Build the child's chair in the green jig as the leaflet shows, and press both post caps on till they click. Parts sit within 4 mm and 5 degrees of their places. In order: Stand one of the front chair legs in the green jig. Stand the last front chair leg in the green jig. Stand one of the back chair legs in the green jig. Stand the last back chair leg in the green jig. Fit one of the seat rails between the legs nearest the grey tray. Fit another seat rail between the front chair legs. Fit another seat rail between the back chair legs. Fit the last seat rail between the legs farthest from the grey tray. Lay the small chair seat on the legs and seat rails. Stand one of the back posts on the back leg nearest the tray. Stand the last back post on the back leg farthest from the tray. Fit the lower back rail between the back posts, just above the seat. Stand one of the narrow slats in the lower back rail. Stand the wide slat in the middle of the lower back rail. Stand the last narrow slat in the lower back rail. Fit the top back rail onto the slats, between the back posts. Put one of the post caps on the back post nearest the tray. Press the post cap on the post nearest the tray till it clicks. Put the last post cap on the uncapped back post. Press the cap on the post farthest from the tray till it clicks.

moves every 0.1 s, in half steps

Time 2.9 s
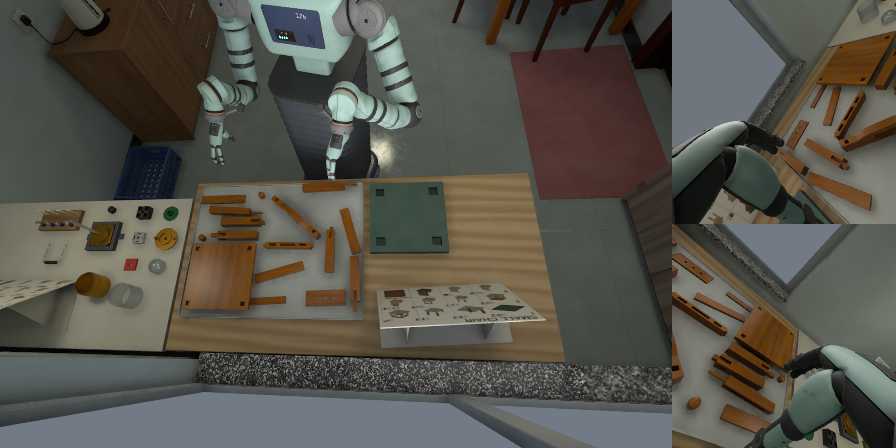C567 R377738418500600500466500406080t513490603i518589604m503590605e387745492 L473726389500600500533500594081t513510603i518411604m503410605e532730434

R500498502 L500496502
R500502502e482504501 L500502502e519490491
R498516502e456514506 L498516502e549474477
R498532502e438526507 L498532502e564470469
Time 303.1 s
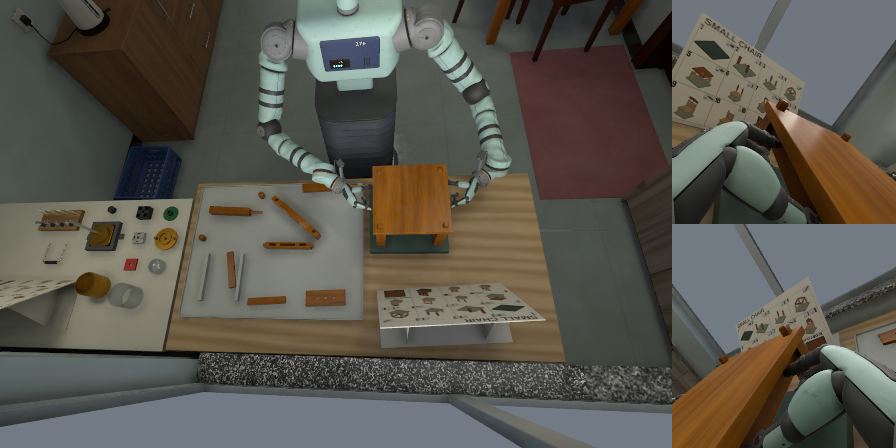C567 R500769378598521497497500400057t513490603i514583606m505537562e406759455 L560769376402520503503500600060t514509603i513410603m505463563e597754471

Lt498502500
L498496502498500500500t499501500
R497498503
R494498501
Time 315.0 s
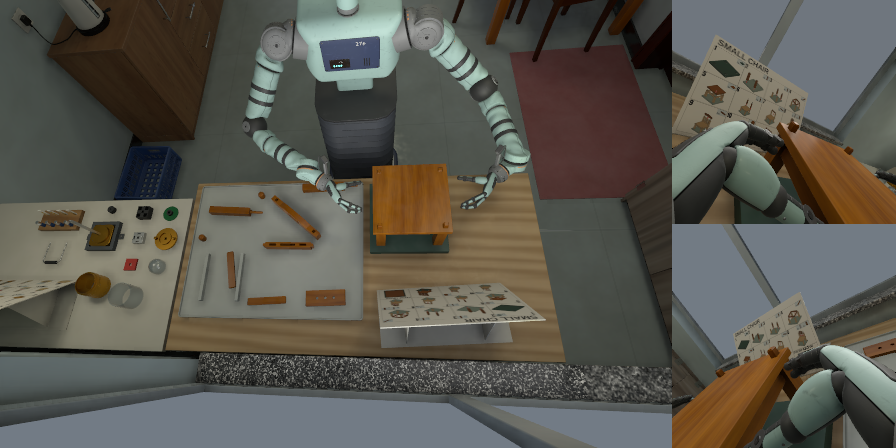C567 R487762378598520497497500400080t513489603i518590604m504590605e393753455 L572762376402520503503501600081t513511603i517411604m503411605e602749469

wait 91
R495496503t500502501i500498501m500499500 L498494502500498498500
R480498504501500506500t500511501i500490501m500493500 L500486502498498492500
R462502506501500512500t500516501i500485501m500488500 L504476501499496484500
R438504507500502518500t500512500i500487500m500487500 L510464500496492474500
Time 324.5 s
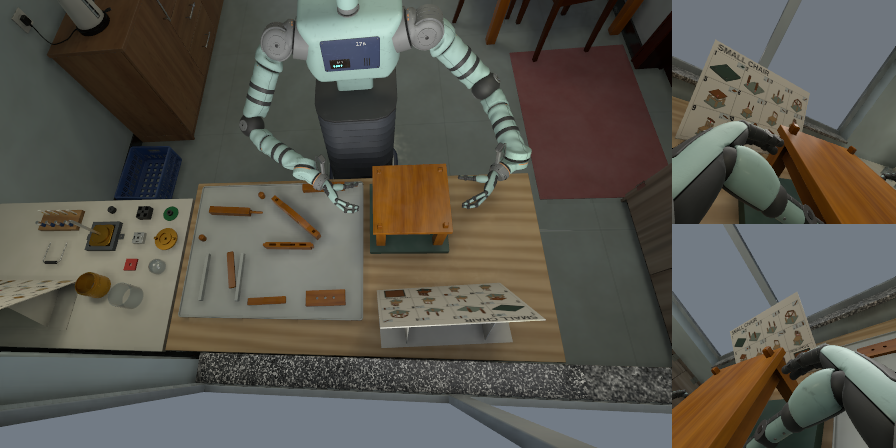C567 R483762379597525497497500400073t513496604i518580606m504584605e390751456 L573760375403526500501501600081t513511603i517411604m503411605e604747471

R418508510501502522500t500508500i500489500m500488500 L514452497494488464500
R403510513502502528500t500508500i500495500m500489500 L518442496492486455500
R392510513503500532500t500507499i500495500m500495500 L520436496491486451500
R390510512503500534500t500500498m500496500e426408510 L520432496491486451500
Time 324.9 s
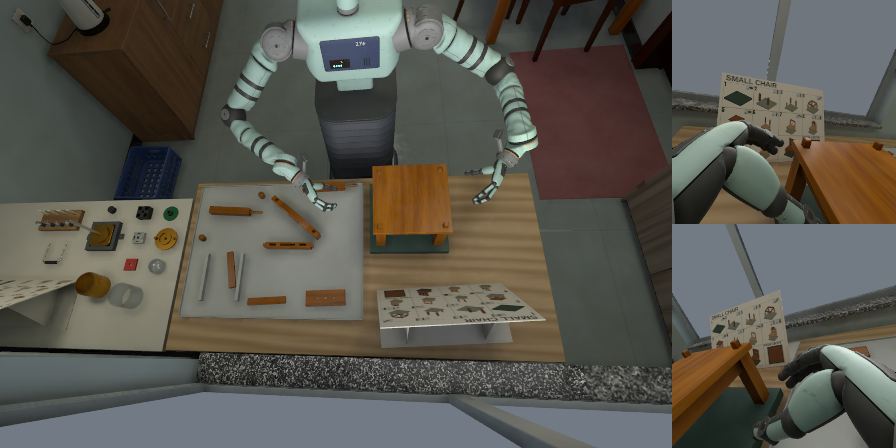C567 R462766381589545496495500400048t513509605i518570605m504570605e375739460 L577749374417555489492508599081t513511603i517411604m503411605e614735475

R388512512503502534500t500498499e436408514 L520434496491484449500
R390512512503502532500t500500499m500499500 L518434496491484449500
R390512512503502534500t500501500 L518434496491486449500
R390510512501500534500 L517436494491486449500
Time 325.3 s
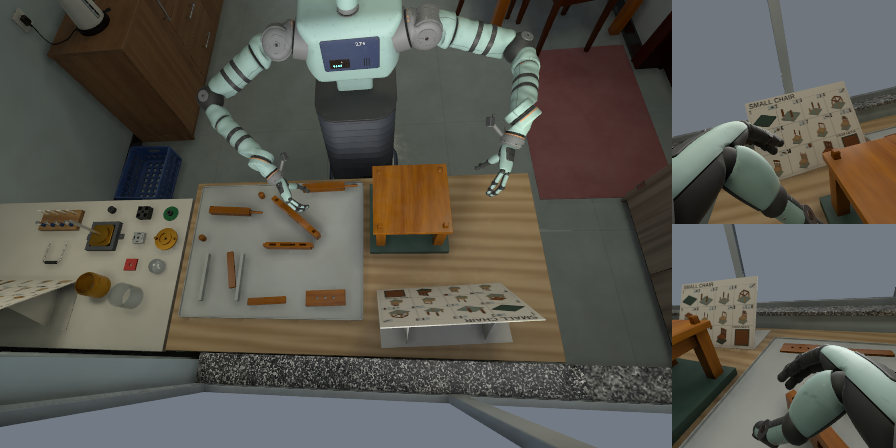C567 R437770383575566495493501400047t513509604i518569605m504569605e363721465 L583736372447581476486519597081t513511603i517411604m503411605e622713476

R390512514503500534500t500501500 L517438494491484449500
R392512513503502534500 L519438494491484449500
R392514512503502534500 L520438496491484451500
R392514512503502534500 L518442496492486453500
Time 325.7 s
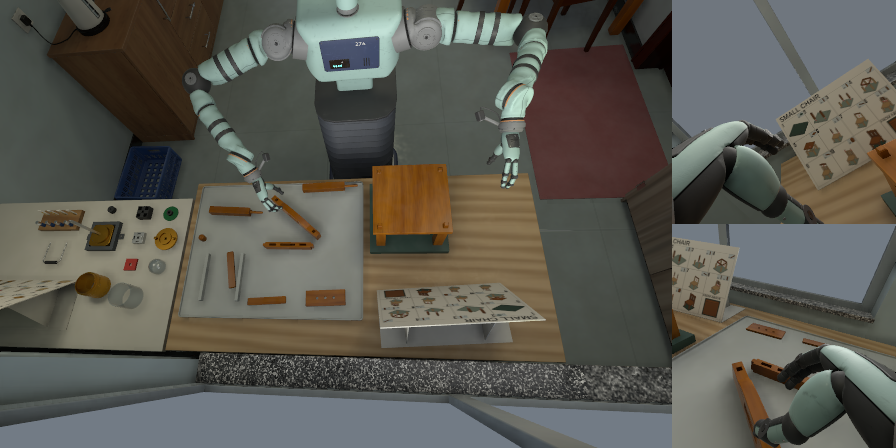C567 R412774386556583496492501400046t513510604i518569605m504569605e358707470 L588723370485593466484532594081t513511603i517411604m503411605e622698474

R394512513503502534500 L515446495492486455500
R394514513503502534500 L515454495493488461500
R394514511501502534500 L512464497495490468500
R394514511501502534500 L508474500495494479500
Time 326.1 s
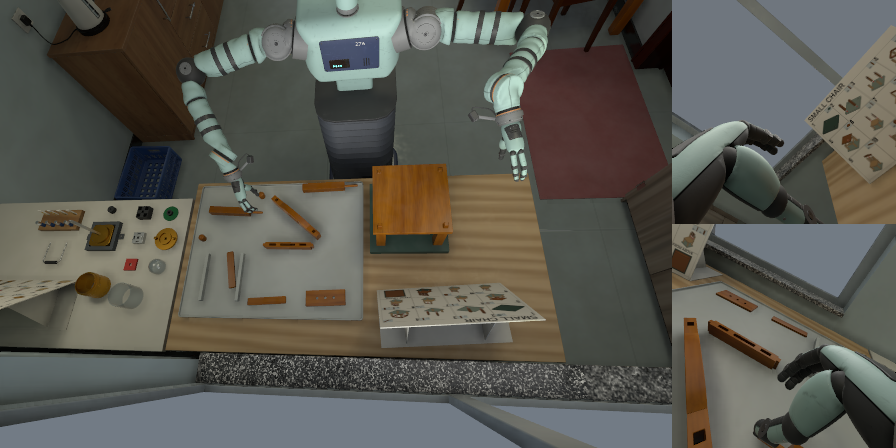C567 R388778388533594497490501401046t513510604i518569605m504569605e356701474 L592713368516591462487541590081t513511603i517411604m503411605e621694469

R392516513503502534500 L504480501497496486500
R396514513503502534500 L502488502498498492500
R404514511503502532500
R424522509501502524500
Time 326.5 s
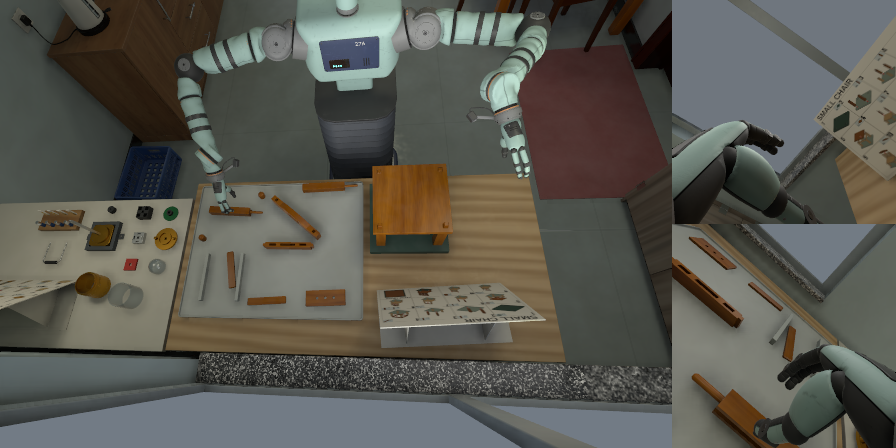C567 R364782391508600499489500401046t513510604i518569605m504569605e355699476 L593711368523589460488543590081t513511603i517411604m503411605e621694468

R446528508500502518500
R472530504
R492526502501500504500
R500514502
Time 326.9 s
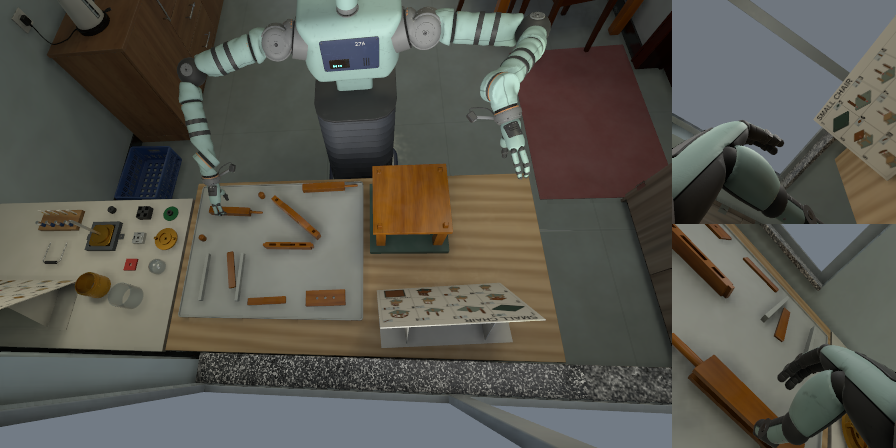C567 R356789391500600500488500401046t513510604i518569605m504569605e356703475 L593711368523589461488543590081t513511603i517411604m503411605e621694468

hold
hold
hold
hold
L503498503
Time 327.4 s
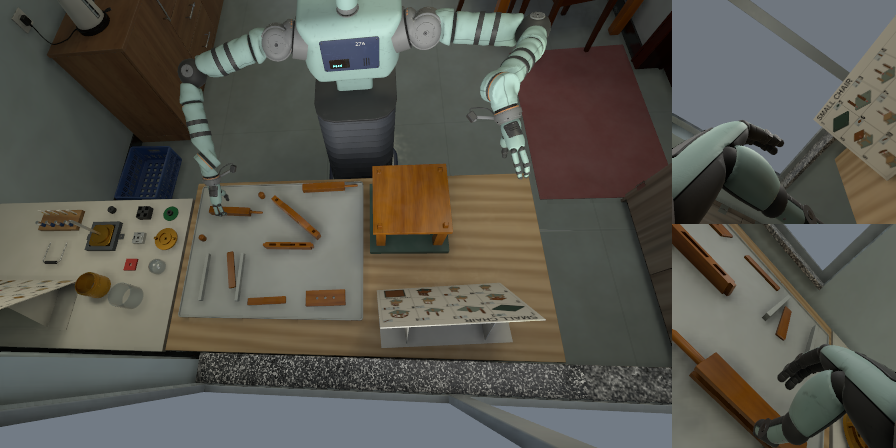C567 R356789392500600500488500401046t513510604i518569605m504569605e356704475 L593711368523589461488543590081t513511603i517411604m503411605e621694468

R502498500 L505500503
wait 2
L500496502
hold
R501502504
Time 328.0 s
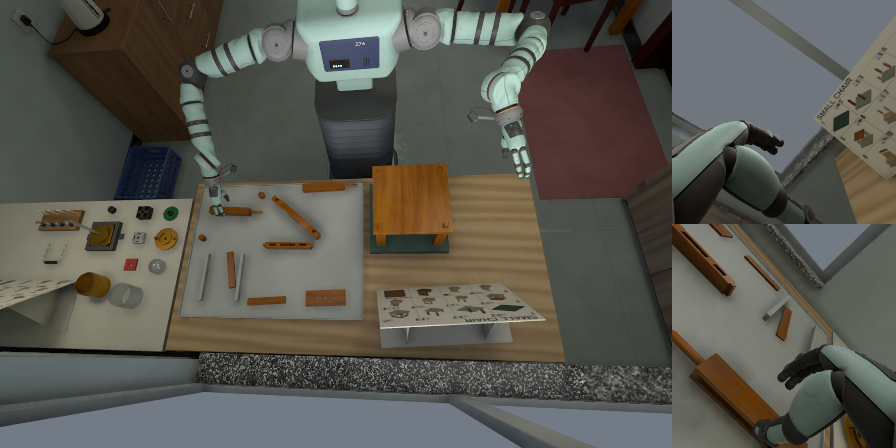C567 R356789391500600500488500401046t513510604i518569605m504569605e356704475 L593711368523589461488543590081t513511603i517411604m503411605e621694468

R503514503
R502524502
R500530502
R502532502
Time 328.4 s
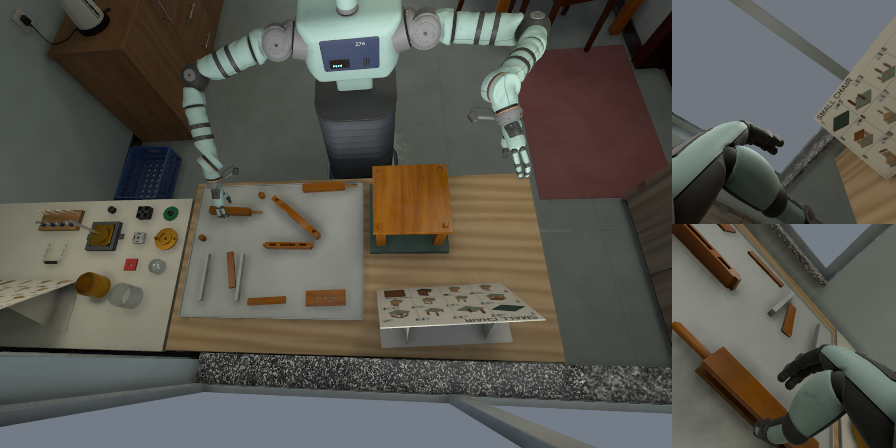C567 R357795391500600500488500401046t513510604i518569605m504569605e356708474 L593711368523589461488543590081t513511603i517411604m503411605e621694468

R502528502
R501520504498500500500
R501514504
R500508502
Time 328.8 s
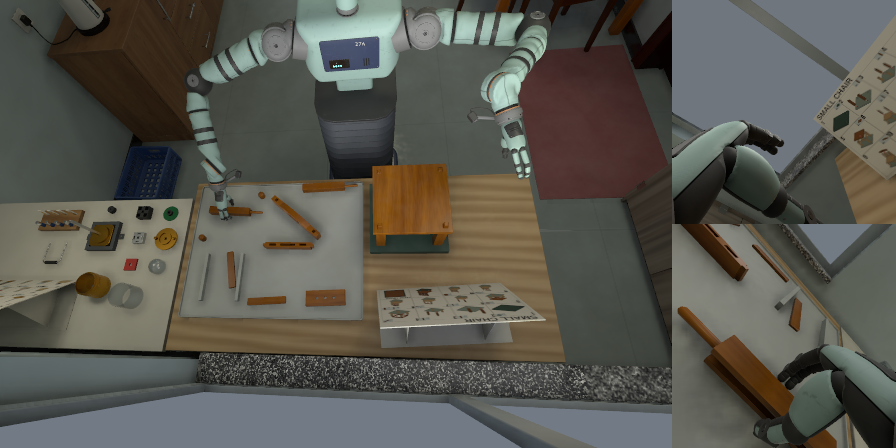C567 R357800392500600500488500401046t513510604i518569605m504569605e357712474 L593711368523589461488543590081t513511603i517411604m503411605e621694468

hold
hold
hold
Rt500505500i500495500m500495500
hold
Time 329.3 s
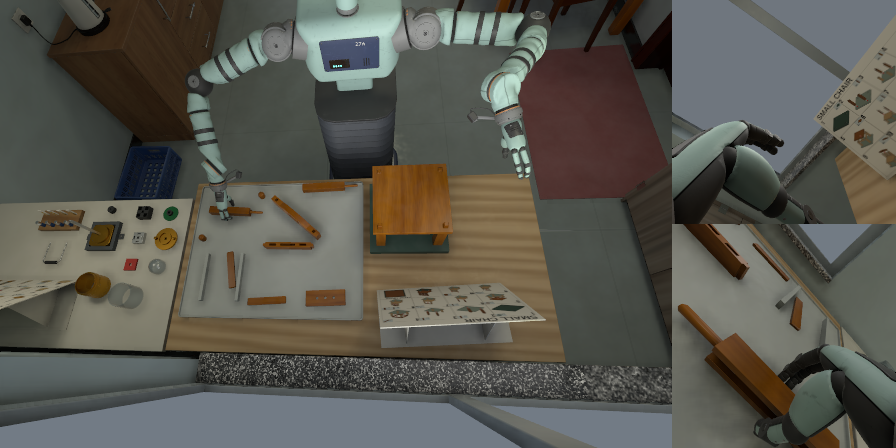C567 R357801392500600499488499401042t513511604i518567605m504567605e357713473 L593711368523589461488543590081t513511603i517411604m503411605e621694468

Rt500505500i500495500m500495500
Rt500504500i500495500m500495500
Rt500504500i500495500m500495500
Ri500495500m500495500
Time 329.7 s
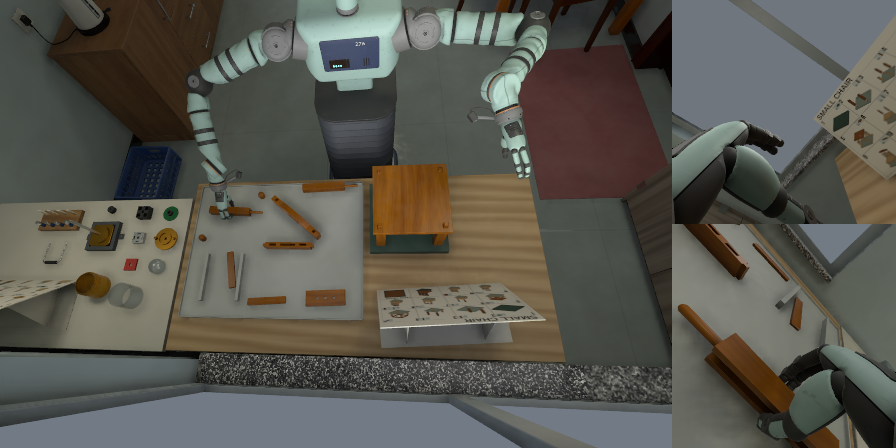C567 R357801392500600499488499401031t513516604i518560605m504561605e357713473 L593711368523589461488543590081t513511603i517411604m503411605e621694468

Rt500504500i500495500m500495500
Rt500504500i500495500m500495500
Ri500495500m500495500
Rt499504500i500495500m500495500
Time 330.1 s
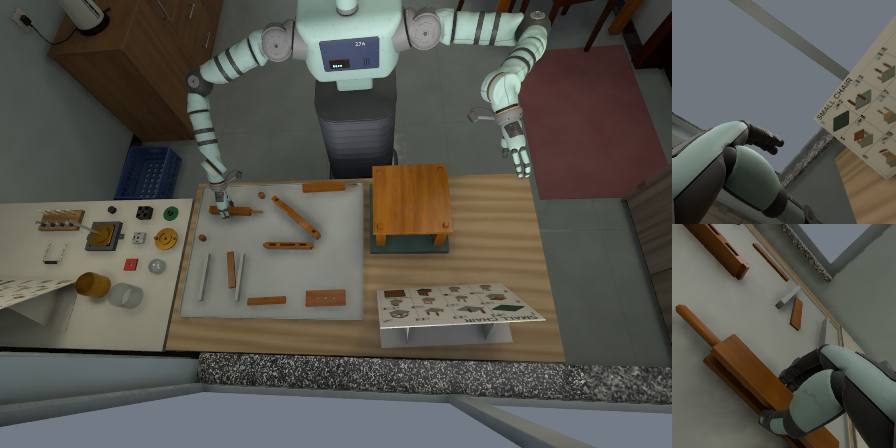C567 R357801392500600499488499401024t513519604i518556605m504556605e357713473 L593711368523589461488543590081t513511603i517411604m503411605e621694468

Rt500502500i500499500m499500500
Rt500507499i500497499m500499499
Rt501512497i500494498m500498499
Rt501512497i500493498m500497499
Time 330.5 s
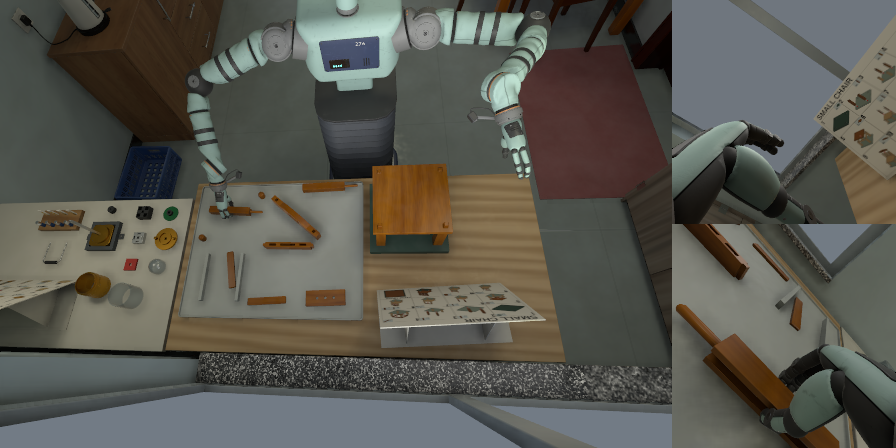C567 R357801392500600499488499401021t513521604i518555605m503556605e357713473 L593711368523589461488543590081t513511603i517411604m503411605e621694468

Rt501512497i500491497m500495498
Rm500494498
hold
hold
R500480502 L489500505500500508500t500495501i500505501m500505500
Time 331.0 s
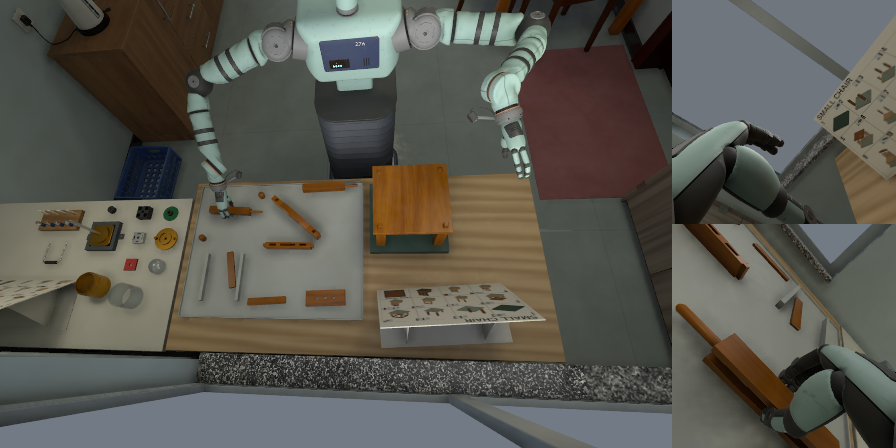C567 R357801392500600500488499401020t513521604i518555605m503555605e357713473 L593711368522589461488543590081t513511603i517411604m503411605e621694468

R502462502 L473504506500498518500t500489501i500511501m500511500
R510442500500500498500 L455510510499498531500t500488501i500513501m500512500
R522428497497500497500 L439516513499500543500t500487500i500512500m500512500
R552430495490500494500 L429518514501498551500t500498500i501500500m501500500
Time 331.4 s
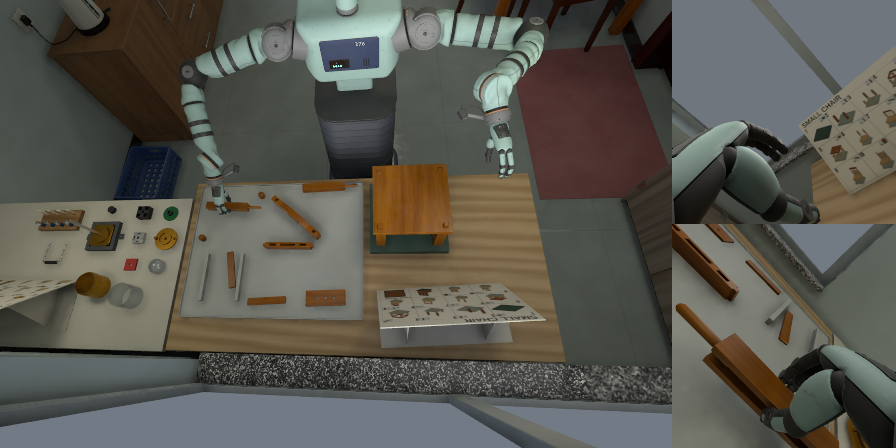C567 R360788391501600497488497401020t513521604i518555605m503555605e356705476 L581715370498592461476538589059t513496605i517426605m503424605e621697467

R582440490486502491500 L423520513500496555500t500498500i500501500m501500500
R595452487483502487500 L423522513500496557500t500497500i500502500m500503500
R599458486483502487500 L421522513502494557500i500502500m500502500
R599458486483502487500 L421522513504492556500
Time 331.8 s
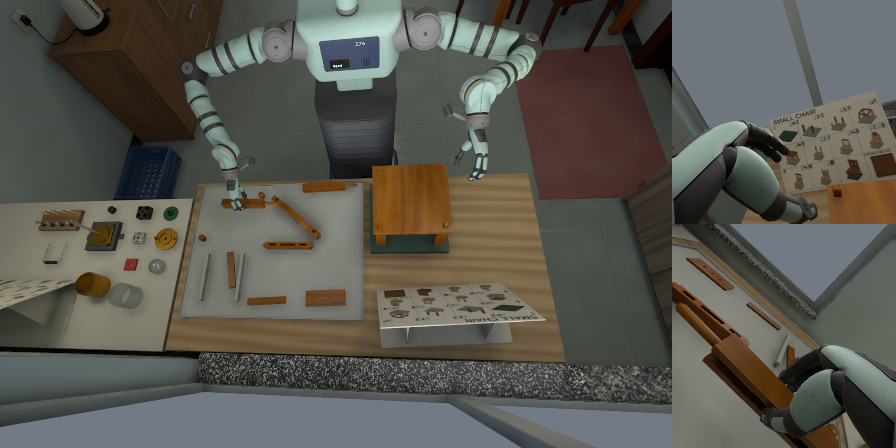C567 R382778387509598485485486402020t513521604i518554605m503555605e355706479 L562720372461583461458522588056t513494604i518426605m504425606e619707463

R599460486481502488500e505530495 L423524513504492556500t500499500i500502500m500502500
R599460486481502486500 L423524513504492556500t500499500i500501500m500501500
R599460486481500486500 L423522513506492556500
R599462486481500488500 L425522512508490556500
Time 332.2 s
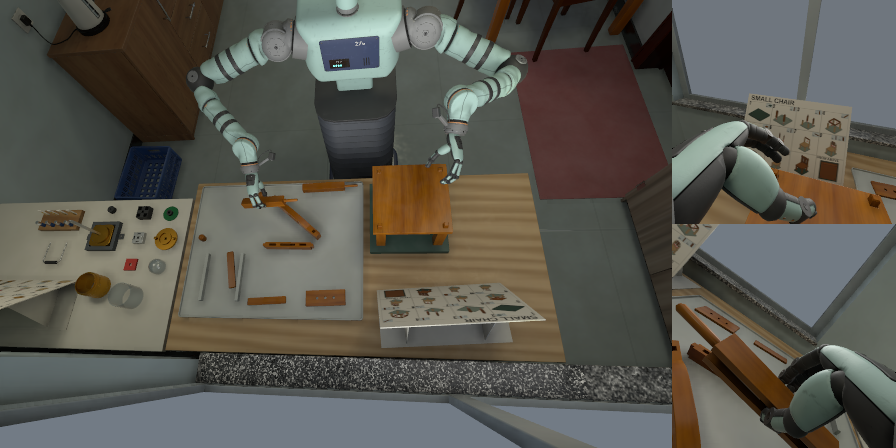C567 R404769383518594471482474405020t513521604i518554605m503555605e357714477 L543725374432562460447497585054t513493604i518427605m504426606e614721459

R599460486483502487500 L423524515508488556500i500501500m500502500
R599460486483502487500 L423524515508488556500
R599460486481502488500e538566461 L425524512510488555500
R599460486481502488500e546564457 L425524512512488555500t500501500
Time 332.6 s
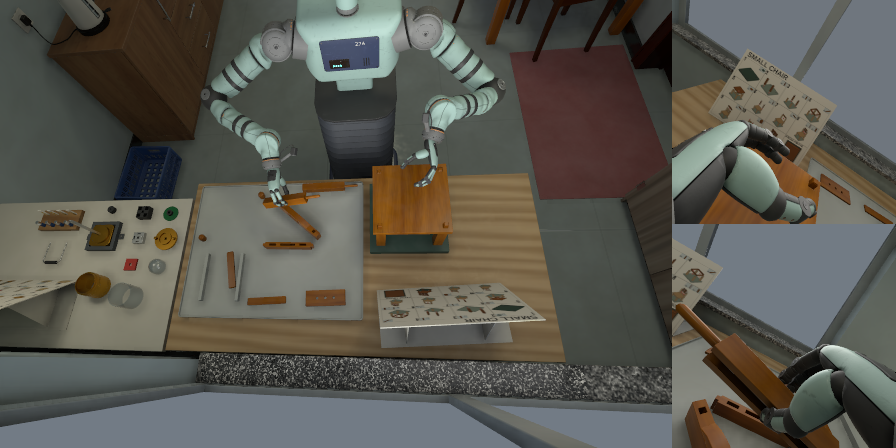C567 R426761379526587458477463410020t513521604i518554605m503555605e364728470 L526730377416532456447468578053t513493604i518428605m504428606e603740456

R601460486481502488500e556566455 L425522514512486555500e406604510
R599460486481502488500 L425522514512486553500e378612525
R600462488481500488500 L429520512511488549500e365602536
R600462488481500488500 L435514502508490537500e366574532
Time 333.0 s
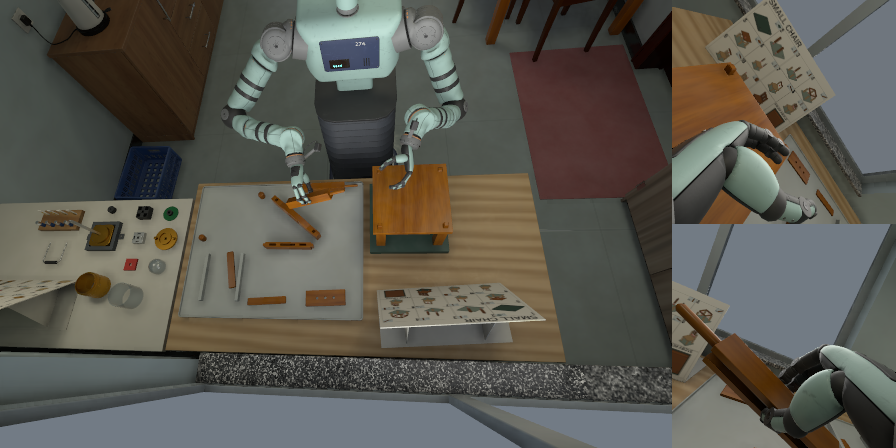C567 R446753376532579447473454415020t513521604i518554605m503555605e377742460 L511733379413506450456444570053t513494604i518428605m504428606e578763461

R599460486483502487500 L441508493505492523500e379548518
R595462487483502489500 L454502488503496512500e420520501
R590466488483502489500 L471500488
R576470491486500491500 L488496492
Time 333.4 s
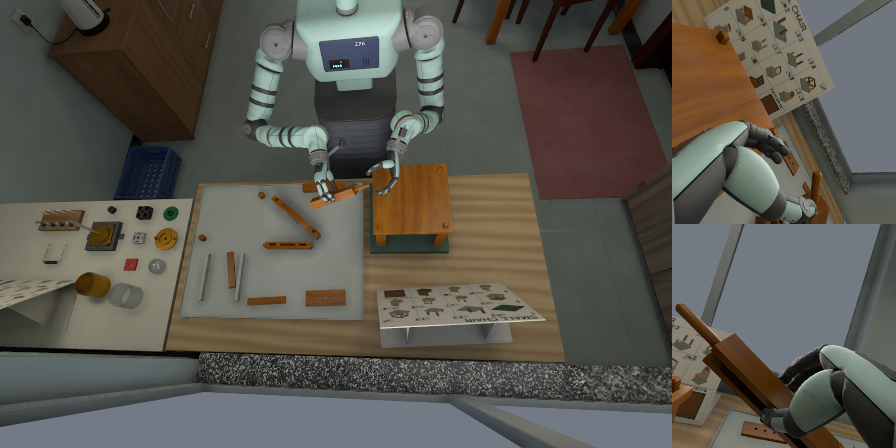C567 R470745371538567437467446423020t513521604i518554605m503555605e396752451 L500735375415497447460437567053t513494604i518428605m504428606e560769462

R562476494488500492500e552510476 L498496500
R544480496490500494500
R526486498495500497500
R513490501498500498500
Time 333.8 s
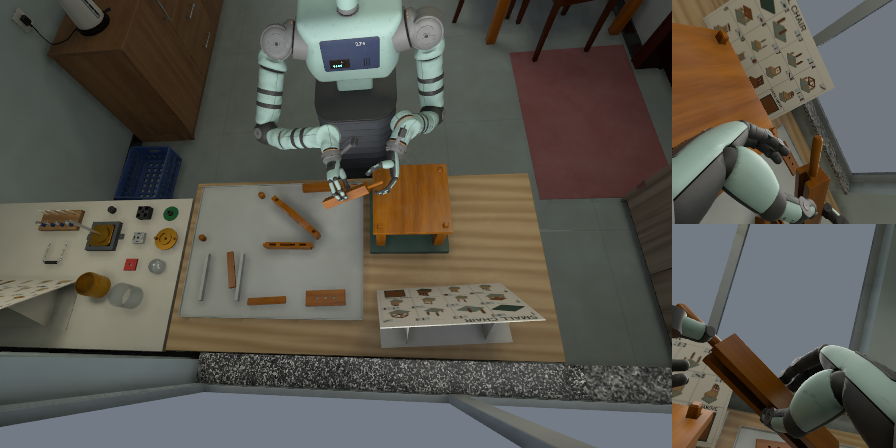C567 R478741370540563433465443426020t513521604i518554605m503555605e405753447 L501735375415497447460438567053t513494604i518428605m504428606e559769462

hold
hold
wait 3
R498498500
hold
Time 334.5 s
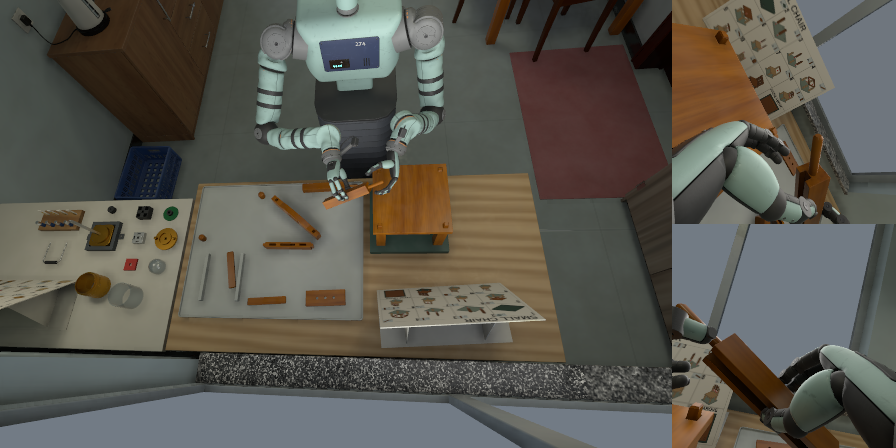C567 R478741370540562433465443426020t513521604i518554605m503555605e406753447 L500735375415497447460438567053t513494604i518428605m504428606e559769462

hold
hold
L489496496502496500500
L476496491506492501500
L468496485506494501500
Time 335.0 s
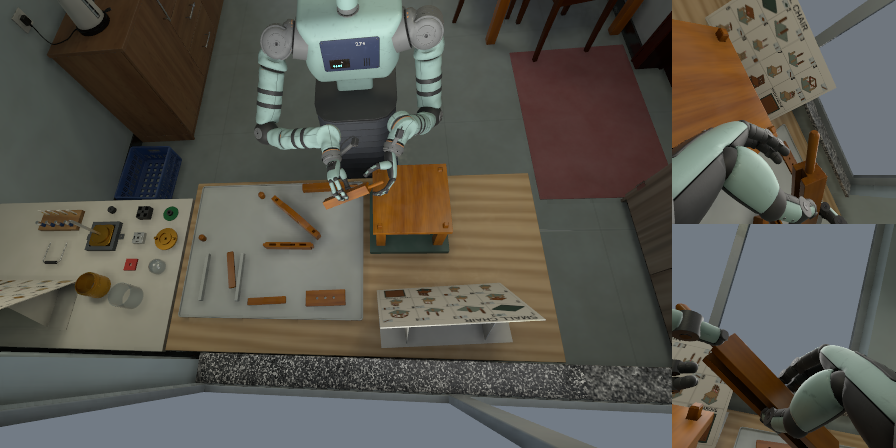C567 R478741370540562433465443426020t513521604i518554605m503555605e406753447 L498735374417499445458436565053t513494604i518428605m504428606e555769460

R498496502 L465496481
L472498484
L481498490
hold
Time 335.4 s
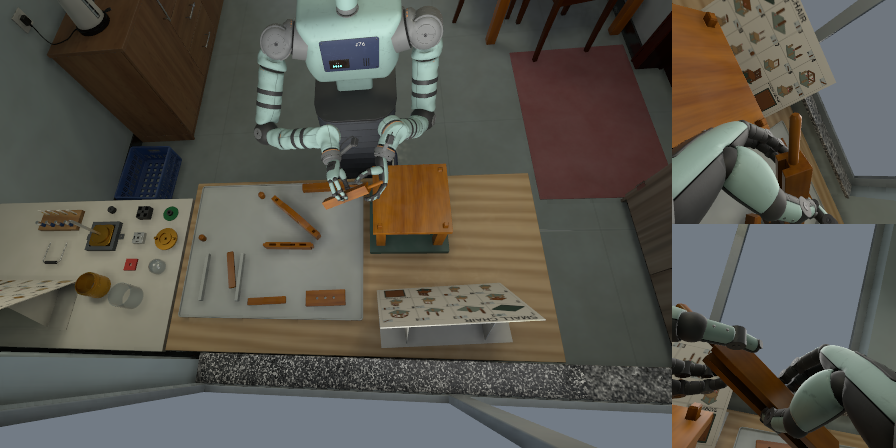C567 R478741370540562433465443426020t513521604i518554605m503555605e406753447 L492735370417499444458435563053t513494604i518428605m504428606e550767457

L498496502
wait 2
Lt500497500i500502500m500503500
Lt500495500i500504500m500505500
Li500504500m500505500
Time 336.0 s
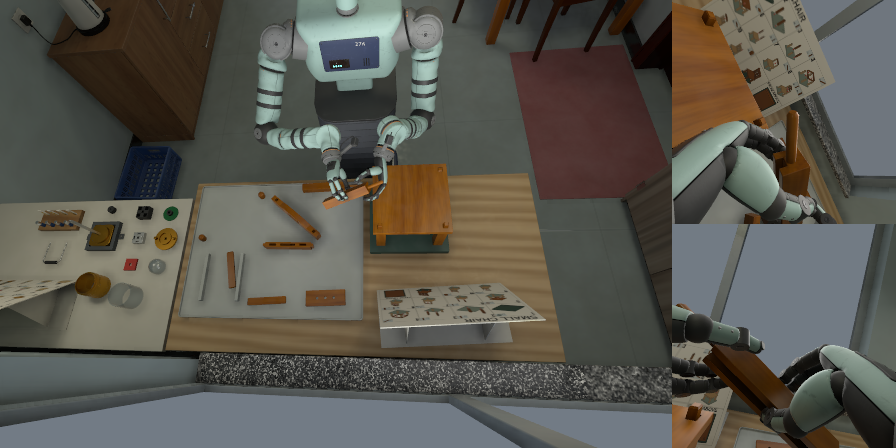C567 R478741370540562433465443426020t513521604i518554605m503555605e406753447 L491735370417499444458435563048t513491604i518430605m504431606e549767457

Lt500495500i500505500m500505500
Lt500496500i500505500m500505500
Lt500496500i500505500m500506500
Lt500496500i500505500m500506500
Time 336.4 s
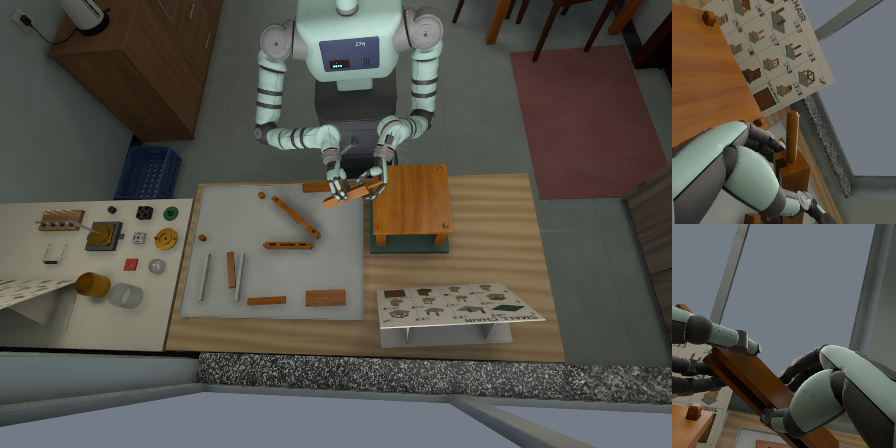C567 R478741370540562433465443426020t513521604i518554605m503555605e405753447 L491735370417499444458435563037t513486605i518436606m504437606e549767457

Lt500496500i500505500m500506500
Lt499496500i500506500m500506500
Lt499496500i500506500m500506500
Lt500496500i500506500m500506500
